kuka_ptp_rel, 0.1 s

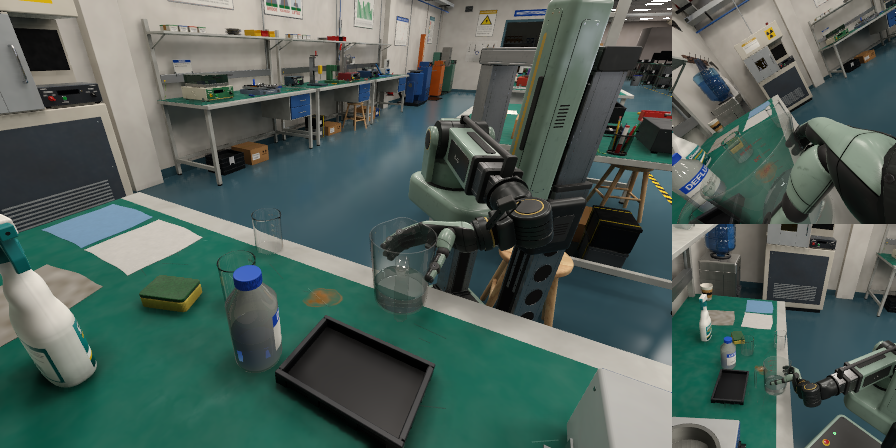R joints -73 85 33 16 112 94 -9, 388 379 891, 85 26 -45, 29 -96 -2, 96, tips 16 -15 122, 20 106 122, 3 102 125, -13 100 122. Torso joints 503. Camera 651 840 1242, -23 -85 -47, -97 26 1

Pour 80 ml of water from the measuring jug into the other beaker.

PTP_REL {A1 1.34, A2 1.08, A3 0.5, A4 0.6, A5 -0.83, A6 -3.29, A7 0.33}
GRIP(88.8)
SET_middle({middle_x -0.5, middle_y -1.7, middle_z -0.2})
